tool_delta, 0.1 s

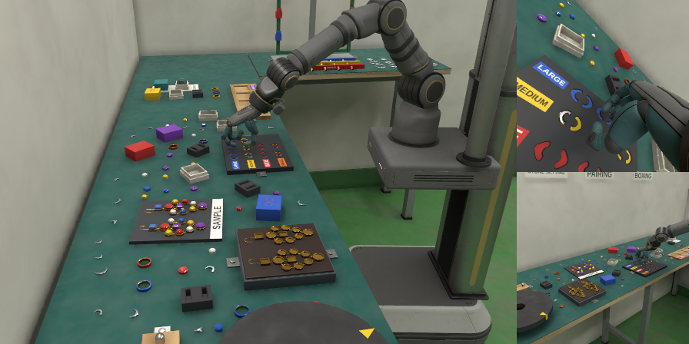R -48 484 1116, -1 100 -2, -100 -1 1, 11, tips 15 23 91, 14 55 92, 6 37 62. Base. Camera 504, 0 45 90, 100 0 0

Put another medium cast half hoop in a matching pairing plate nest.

R429544498498507544501t500500500i500500500m500500499
